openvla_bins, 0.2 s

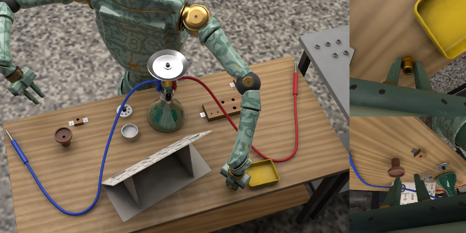R -555 -74 1871, 53 65 54, 42 -76 50, 27. L 234 278 1862, -2 54 84, 78 53 -32, 27. Base. Camera 1719, 3 -55 -84

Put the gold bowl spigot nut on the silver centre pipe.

128 128 128 128 128 128 63 128 125 124 128 128 128 50 128 128 128
